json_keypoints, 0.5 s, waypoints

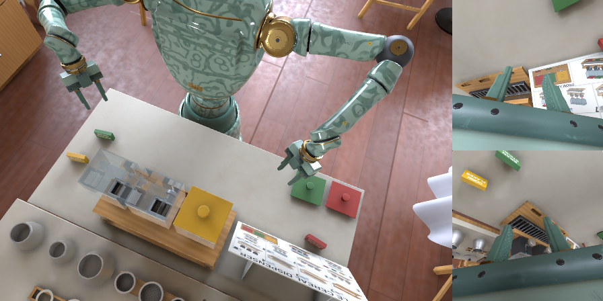R 394 -244 262, 22 35 -91, -86 52 -1, 50. L 347 424 193, 30 -23 -93, 60 80 0, 50. Base. Camera 793 318 1153, -42 -10 -90, -38 92 7
{"right": {"points": [367.2, -286.5, 371.3, 424.1, -262.4, 262.6, 363.9, -226.0, 261.9]}, "left": {"points": [310.5, 451.1, 303.9, 367.5, 451.9, 192.7, 325.8, 396.0, 192.8]}, "base": [0.0, 0.0, 0.000]}

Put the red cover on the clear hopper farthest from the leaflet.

{"right": {"points": [367.4, -286.4, 371.3, 424.3, -262.3, 262.6, 364.1, -226.0, 261.9]}, "left": {"points": [247.3, 609.7, 230.1, 299.2, 637.4, 119.8, 287.3, 568.7, 119.1]}, "base": [0.0, -0.2, 0.000]}
